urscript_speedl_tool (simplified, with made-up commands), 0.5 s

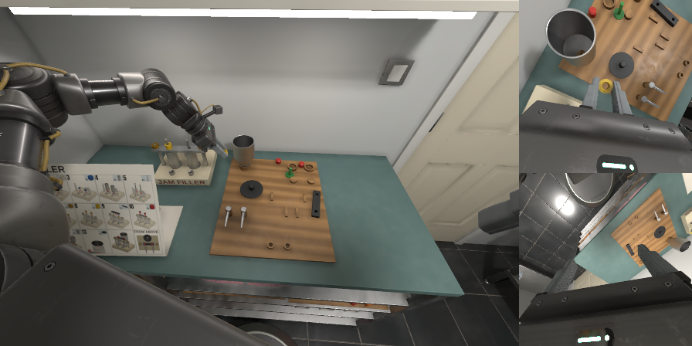R 249 156 55, -11 98 16, -83 -18 53, 110. L -130 464 549, 49 87 12, 22 1 -98, 23. Base. Head 21 46. Camera 644, 0 72 69, 100 0 0

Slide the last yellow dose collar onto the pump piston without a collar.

right: speedl(in_tool([0.000, 0.000, 0.000, 0.00, 0.00, 0.00]), a=5)
right: rq_move(0)
left: speedl(in_tool([-0.124, -0.137, -0.140, 0.01, 0.01, -0.01]), a=5)
left: rq_move(223)
set_base([0.000, 0.000, 0.000])
set_head([0.00, 0.00])
